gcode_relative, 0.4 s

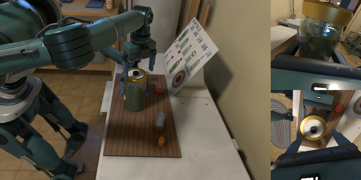R 493 -9 207, 1 -1 -100, 87 50 0, 102. L 482 -1 90, 11 -99 -9, -99 -11 1, 97. Base. Camera 483 -623 608, 0 78 -63, 100 3 4

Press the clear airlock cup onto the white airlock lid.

T1 G91 G1 X46.5 Y-57.6 Z-23.5 A0.0 B0.0 C-8.8 S50.8
T2 G91 G1 X0.0 Y0.0 Z0.0 A0.0 B0.0 C0.0 S87.3
